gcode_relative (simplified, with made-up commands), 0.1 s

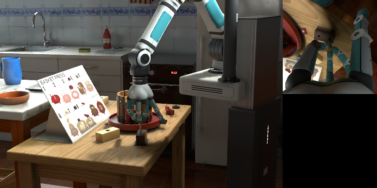R 208 429 110, 0 0 -100, 10 99 0, 11, tips 0 -14 146, 97 -32 142, 7 11 147, -8 11 146, -100 -32 140. Base. Camera -782 1650 578, 61 -76 -23, -78 -62 -2

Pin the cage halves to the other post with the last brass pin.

G91 G1 X1.1 Y-0.6 Z26.1 A0.0 B0.0 C-3.6 S0.0
M100 (thumb) 0.0 1.0 -0.9
M100 (middle) 0.3 -1.4 -0.5
M100 (ring) 0.0 -1.0 0.2
